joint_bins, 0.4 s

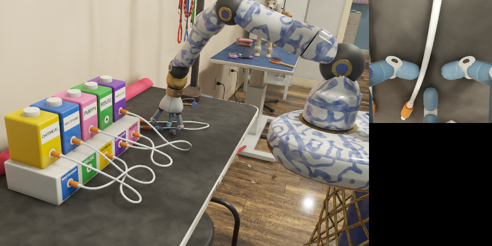R joints 24 65 -21 82 43 36 -146, 514 -322 3, 13 2 -99, 20 98 4, 31, tips 0 -23 133, 20 11 132, -20 12 133. Torso joints 584. Base. Camera 529 910 582, -6 -91 -40, -100 4 7

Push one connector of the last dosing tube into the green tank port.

123 120 118 126 129 141 130 56 128 128 128 128 128 128 128 128 128 128 128 128 128
